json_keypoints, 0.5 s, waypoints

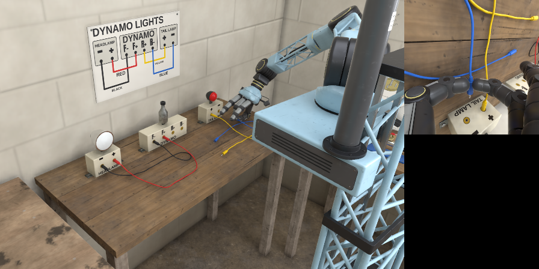R 710 -271 885, 3 61 -79, -16 78 60, 3, tips 0 -15 157, 30 94 176, 0 11 159, -30 98 175. Base. Camera -369 865 1692, 66 -56 -50, -64 -77 3
{"arm": {"points": [705.9, -344.0, 980.4, 711.9, -279.7, 878.6, 708.2, -261.8, 892.3], "thumb": [0.0, -15.4, 156.6], "index": [30.3, 94.5, 176.1], "middle": [0.0, 10.7, 159.1], "ring": [-30.3, 98.5, 175.2]}, "base": [0.0, 0.0, 0.000]}

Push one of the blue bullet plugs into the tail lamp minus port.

{"arm": {"points": [706.6, -342.7, 978.2, 713.0, -277.7, 877.1, 709.8, -261.9, 888.9], "thumb": [0.0, 0.7, 146.2], "index": [30.3, 94.5, 175.8], "middle": [0.0, -16.4, 139.8], "ring": [-30.3, 98.2, 175.3]}, "base": [0.2, 0.0, 0.001]}
